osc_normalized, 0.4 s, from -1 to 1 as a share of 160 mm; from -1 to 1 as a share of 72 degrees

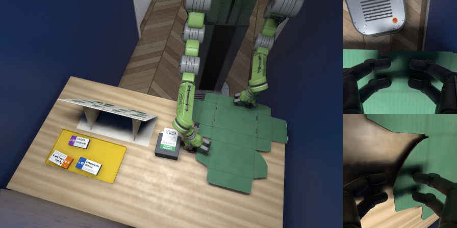R 658 -129 21, 23 43 -87, 17 87 47, 41, tips 18 -29 131, 18 29 131, -18 29 131, -18 -29 131. L 344 132 -6, -10 2 -99, 19 98 0, 28, tips 18 22 130, 18 -22 131, -18 -22 130, -18 22 130. Base. Camera 973 -280 1101, -43 -1 -90, -6 100 2

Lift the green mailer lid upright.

[0.017, 0.084, 0.008, 0.048, -0.010, 0.000, 0.50, 0.000, 0.030, -0.013, 0.000, -0.045, -0.015, 0.000, -0.043, -0.015, 0.000, 0.041, -0.013, -0.004, 0.001, -0.006, 0.000, 0.000, 0.000, 0.55, 0.000, 0.000, 0.000, 0.000, 0.000, 0.000, 0.000, 0.000, 0.000, 0.000, 0.000, 0.000, 0.000, 0.000, 0.000]
